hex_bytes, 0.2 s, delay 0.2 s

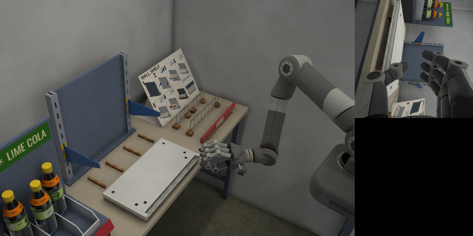R 153 1028 1119, -99 3 -12, -2 -100 -3, 27, tips 0 -25 174, 30 27 177, 0 26 178, -30 27 178. Base. Camera 1159, 2 59 81, 100 -3 0

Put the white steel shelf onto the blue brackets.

8AE78988586B641861C4F800800800800800800800800800800800800800800800
